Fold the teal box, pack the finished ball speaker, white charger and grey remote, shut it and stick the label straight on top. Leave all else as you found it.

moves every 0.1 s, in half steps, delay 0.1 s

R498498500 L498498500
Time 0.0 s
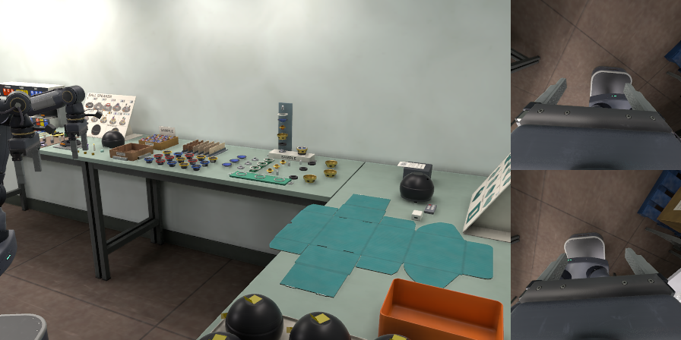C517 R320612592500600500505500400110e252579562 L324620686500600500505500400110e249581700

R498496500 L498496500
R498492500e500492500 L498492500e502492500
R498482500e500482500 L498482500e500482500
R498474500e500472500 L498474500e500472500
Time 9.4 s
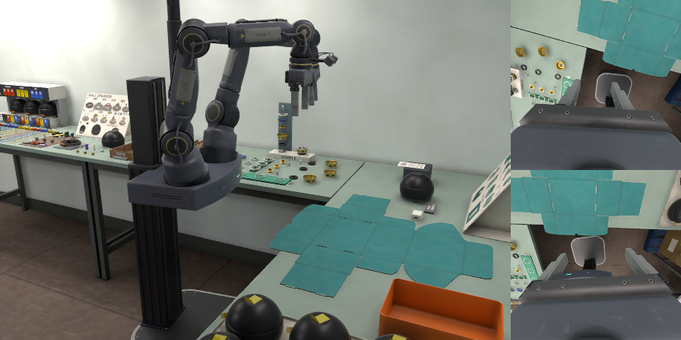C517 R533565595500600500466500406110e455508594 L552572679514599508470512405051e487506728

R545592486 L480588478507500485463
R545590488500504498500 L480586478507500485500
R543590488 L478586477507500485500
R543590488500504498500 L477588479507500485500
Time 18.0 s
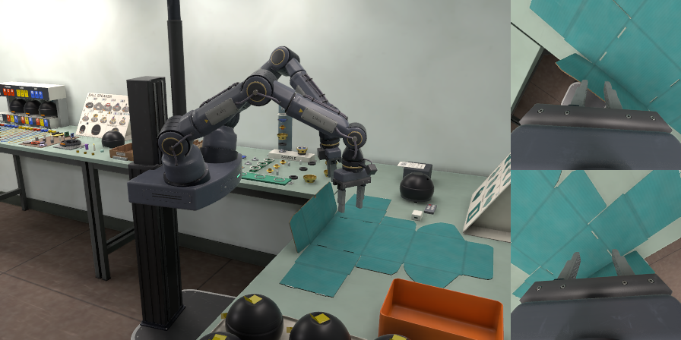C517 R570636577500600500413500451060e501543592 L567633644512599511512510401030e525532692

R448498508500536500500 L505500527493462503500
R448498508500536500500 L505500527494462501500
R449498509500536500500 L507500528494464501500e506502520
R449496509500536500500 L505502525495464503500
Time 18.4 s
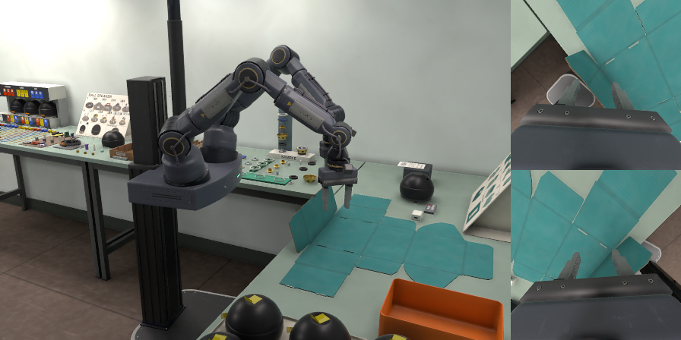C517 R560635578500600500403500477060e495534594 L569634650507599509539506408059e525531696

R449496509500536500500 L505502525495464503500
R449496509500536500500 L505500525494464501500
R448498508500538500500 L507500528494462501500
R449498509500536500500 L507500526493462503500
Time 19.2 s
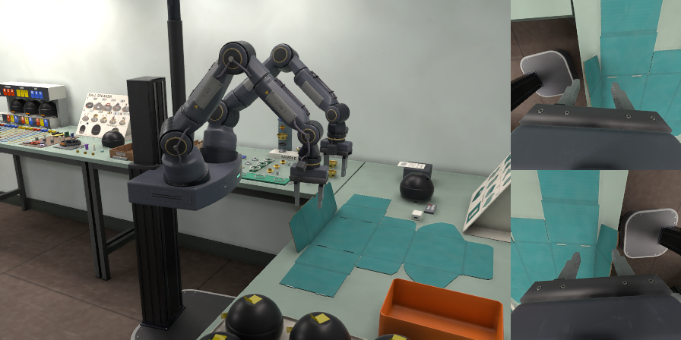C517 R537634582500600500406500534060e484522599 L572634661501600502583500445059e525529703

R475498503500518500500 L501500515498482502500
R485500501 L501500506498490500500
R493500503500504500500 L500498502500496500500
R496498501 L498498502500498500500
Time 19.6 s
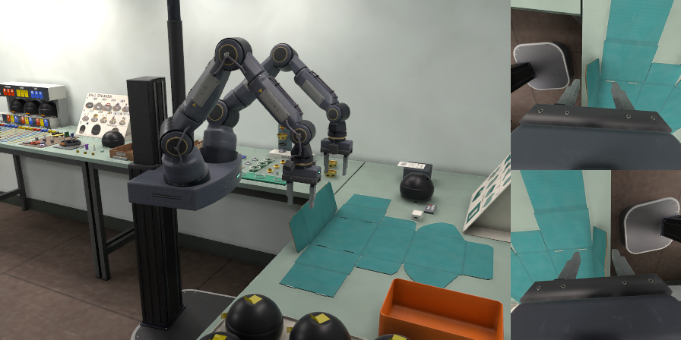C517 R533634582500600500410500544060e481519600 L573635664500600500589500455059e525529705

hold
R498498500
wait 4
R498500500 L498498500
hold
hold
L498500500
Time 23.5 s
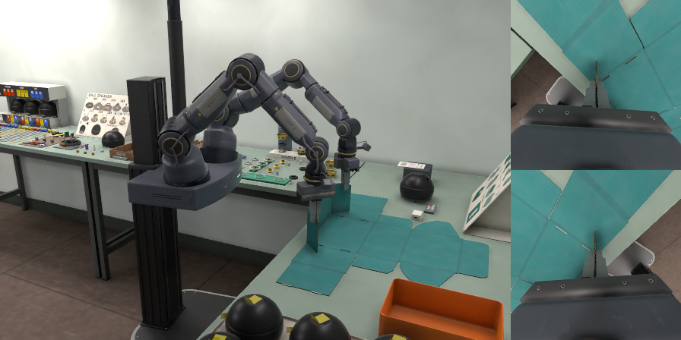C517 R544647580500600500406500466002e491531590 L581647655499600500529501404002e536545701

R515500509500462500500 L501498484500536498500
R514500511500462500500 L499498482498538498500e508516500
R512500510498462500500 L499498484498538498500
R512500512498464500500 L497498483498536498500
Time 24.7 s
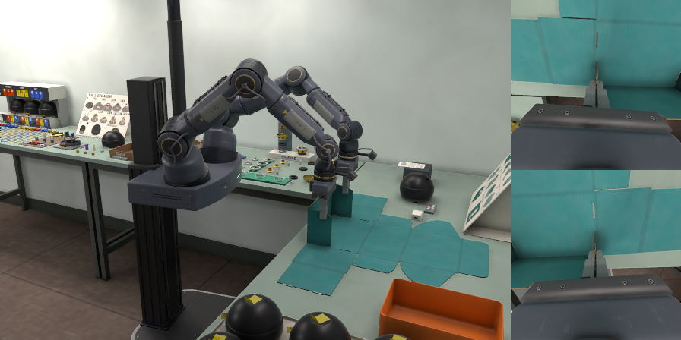C517 R552647587501600500459501409002e493535586 L580647644499600501451501413002e538551698

R501500518500464502500 L488498488498536498500
R499502518500462502500 L488496488498538500500
R499502518500462502500 L486496489498538500500
R497502518499464504500 L485496491498536500500e505508505
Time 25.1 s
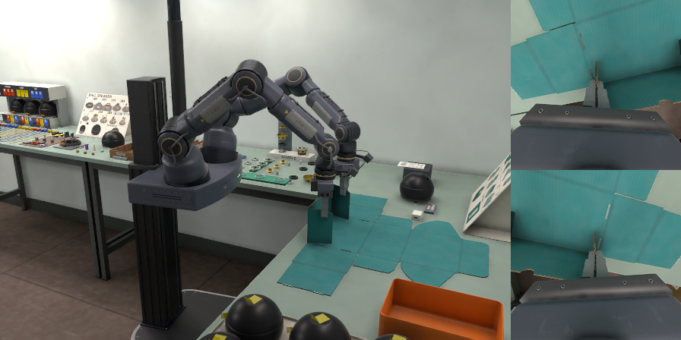C517 R553647591501600500490500400002e493536586 L578647641500600501426500433002e539551698

R495502517499462504500 L483496491498538500500e504506509
R495502517497462504500 L483496493498538500500
R493502517498462502500 L483496493498536500500
R491502517499462504500 L483496495498536500500
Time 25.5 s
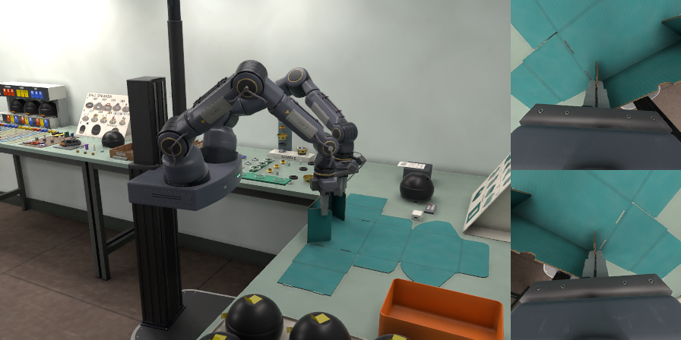C517 R553647595501600500518500402002e493536585 L575648639500600501410500456002e539552699

R491502517499462504500 L483496495498538500500
R489502516497464504500 L482496497498536500500
R487502514498464502500 L482496499498536500500
R487502514497464504500 L482494499498536500500
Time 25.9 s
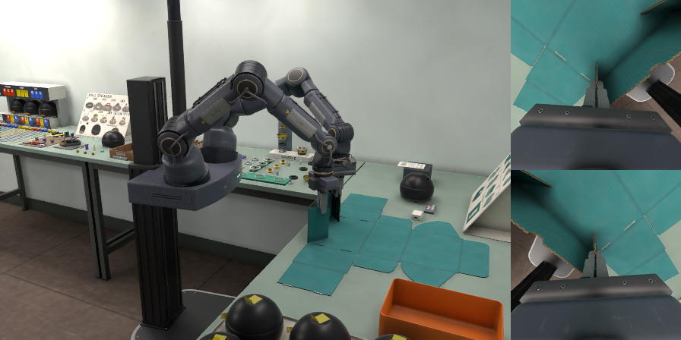C517 R552647599501600500545500410002e493537584 L571648638500600501402500482002e539552699

R488502512497468504500 L484494499500532500500
R488502508499476504500 L488496500500524500500
R491502504497484504500 L492496498500516500500
R494502501497494504500 L496496499
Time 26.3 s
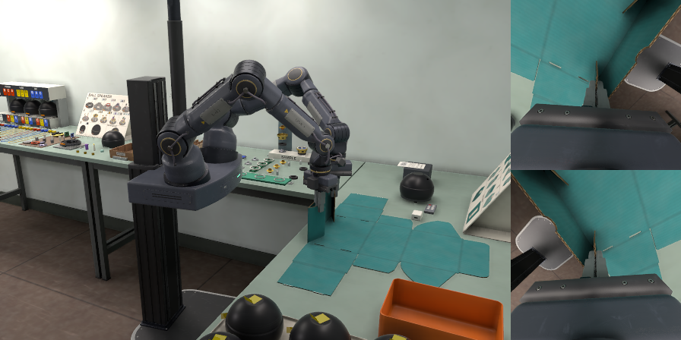C517 R550647601501600501563500422002e492536583 L568648638500600501400500503002e539551700

hold
hold
R496502497497508504529 L500496500498496500528
R499502494497514504500 L502496500498490500500
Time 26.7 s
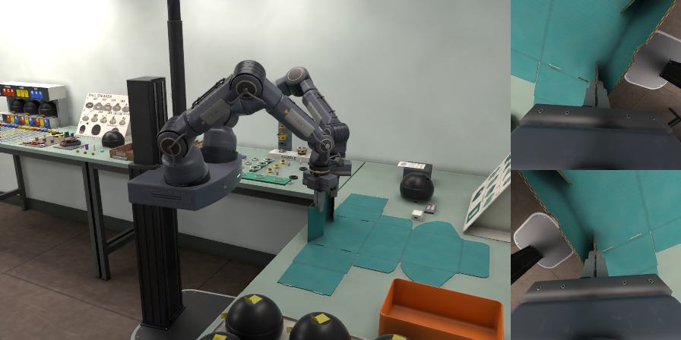C517 R550647601501600501566500425002e492537583 L568647638500600501400500508002e539552700

R502502490497524504500 L506496501498482500500
R503502486497532504500 L510496502498476500500
R505502487498538502500 L512496502498470500500e502504500
R507498487500538500500 L512498502500468500500e502508498
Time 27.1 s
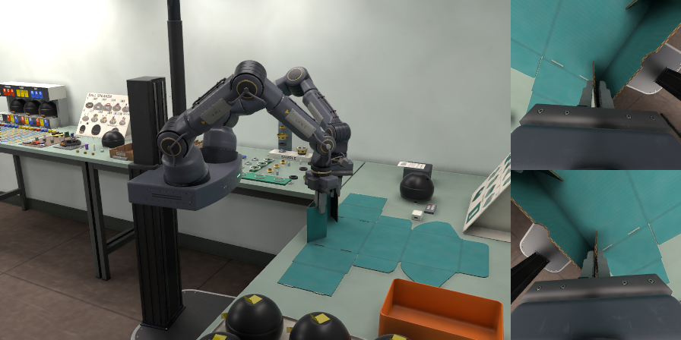C517 R551647599500600500553500415013e493537584 L570647638500600500400500495019e539551700

R505494485500538500500 L512498502500468500500
R503490482500538502500 L513496505500468500500
R503478484500538500500 L511492504500468500500
R501464484500538500500 L509484506500470500500
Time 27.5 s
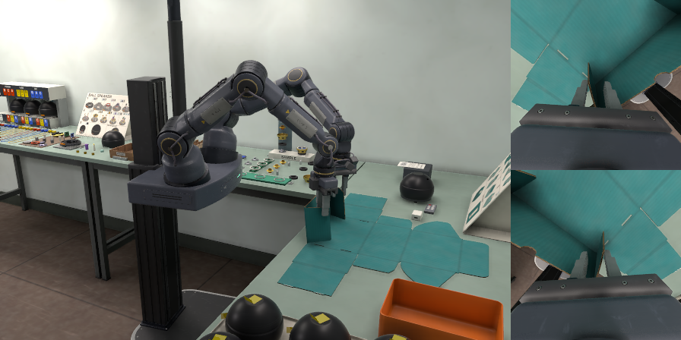C517 R552646596500600500527500404031e493537585 L573647638500600500404500471030e539552699

R499454484500538500500 L501456504
R499450484500538500500 L487432506500498500515
R493462482502538500500 L460446509500514500500
R492474480504538499500 L437474512500528500500
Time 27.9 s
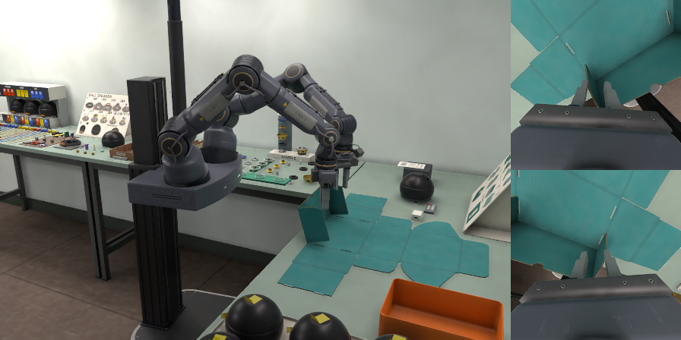C517 R553639593500600500502500400031e490532586 L574640639500600500409500459030e537547700

R490484480506536499500 L428494515500534500500
R490484480506536501500 L426496516500534500500e489476526
R488486479506536501500 L426496516500532500500e489478524
R490486478506538499500 L424494516500532500500e486478520
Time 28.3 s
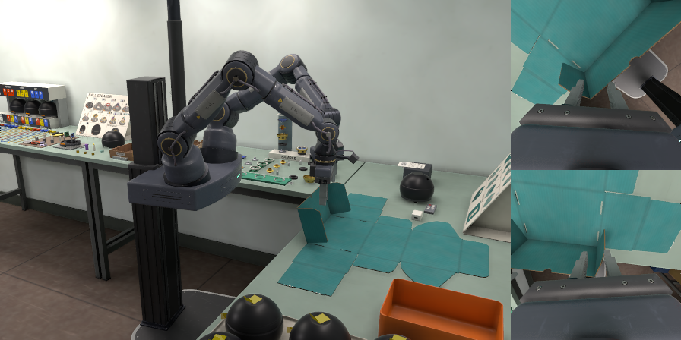C517 R551633588500600504471504404031e486529585 L559635642500600500402500480045e533539706

R488486477506538499500 L424494516500534500500
R490486480508538500500 L424494514500532500500
R490486480508536502500 L428496517500532502500
R490486480506536501500 L426496514500532502500
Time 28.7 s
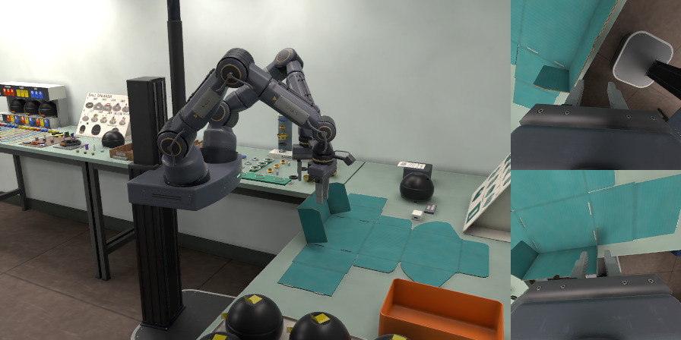C517 R549630583502600509445509417031e483528583 L543634645501600500400501505045e529534710

R490486480506538499500 L426494516500532500500
R490486480506538499500 L426494514500532500500
R488486477506536501500 L428496515502532500500
R492486480506532501500 L436496514502528500500e495494503
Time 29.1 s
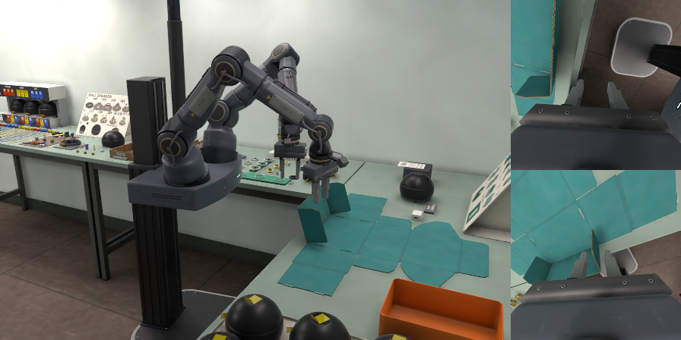C517 R547628578505599513424512436031e480526581 L527633647501600500404501529045e526529711

R493488484504526499500 L449496511500522502500e497496504
R494492491502518500500 L468498508500514502500e498496502
R496496497502510500500 L483498505e498498500
L493498503500502500500
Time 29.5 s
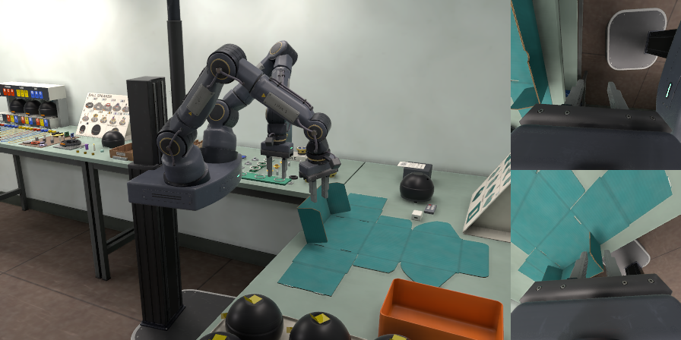C517 R546626575507599515413514452031e477524580 L516633649500600500410500544045e524528712

hold
L500500502
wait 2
B504500500
B514499500
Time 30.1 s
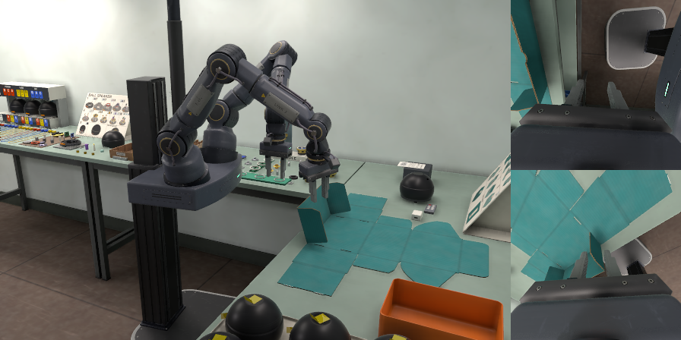C517 R546626574508598516412514454031e477525580 L516633650500600500411500545045e524528712

B528498500
B541497500
B550496499
B554496499
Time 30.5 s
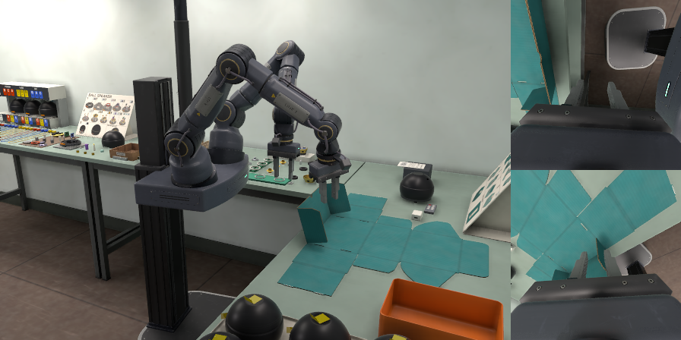C517 R556625571508598516413514454031e488525576 L526633646500600500411500545045e534528708

B554496500
B550496500
B540497500
B527498500
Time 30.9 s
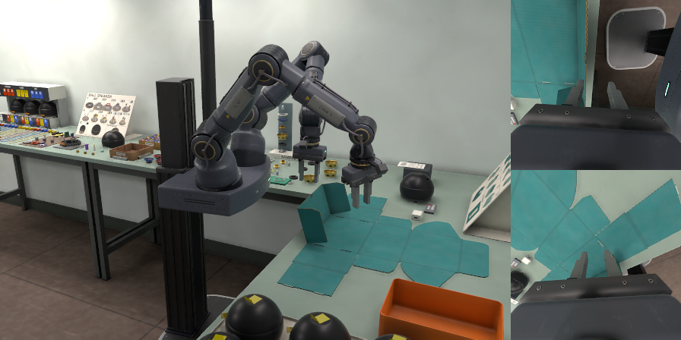C517 R578626561507598516412514454031e509525567 L548633637500600500411500545045e556528699

B513499500
hold
hold
hold
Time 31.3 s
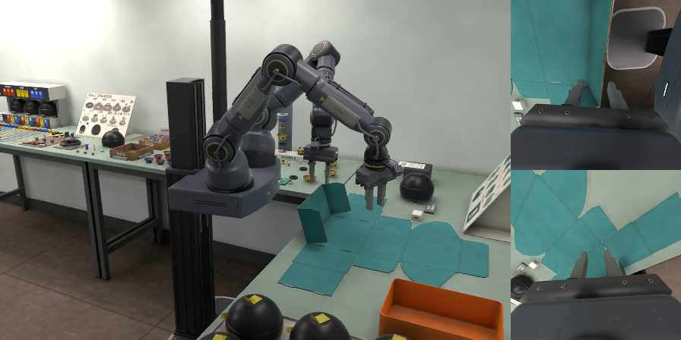C517 R584626559508598516412514454031e515524565 L554633634500600500411500545045e562527696

hold
hold
hold
hold
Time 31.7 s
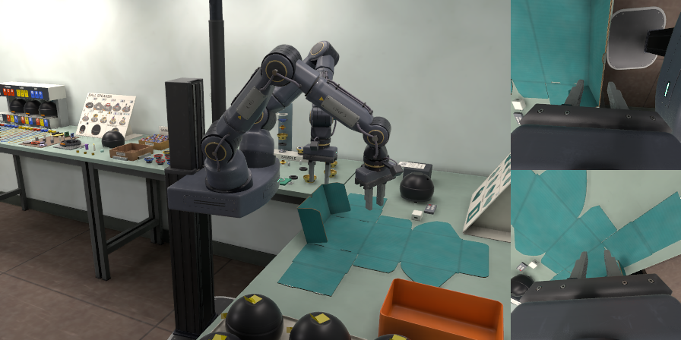C517 R584626559508598516412514454031e515525565 L554633634500600500411500545045e562528696

R496498499502506500490 L491516506500498500505
R496496497504514503500 L486536510
R495496495507522503500 L488556508498498500500
R491496492511528506500 L497568504498498500460
